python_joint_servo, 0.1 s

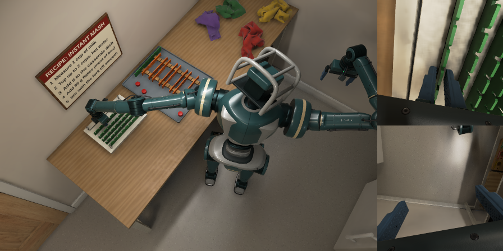R joints 6 115 17 117 124 -98 32, 313 -364 1161, 0 0 -100, 0 100 0, 110. L joints 83 117 -134 41 -47 63 -110, -87 786 846, -1 0 -100, -38 -93 1, 14. Torso joints 401. Base. Camera -610 72 2379, 38 14 -91, 27 -96 -3
right.servo_j([0.113, 2.014, 0.300, 2.042, 2.159, -1.711, 0.556])
right.gripper.move(0.110)
left.servo_j([1.451, 2.038, -2.332, 0.707, -0.821, 1.101, -1.927])
left.gripper.move(0.014)
torso.move(0.401)
base.move(0.000, 0.000, 0.000)

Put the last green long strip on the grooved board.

right.servo_j([0.114, 2.013, 0.299, 2.042, 2.158, -1.711, 0.556])
left.servo_j([1.401, 2.052, -2.285, 0.735, -0.820, 1.105, -1.919])
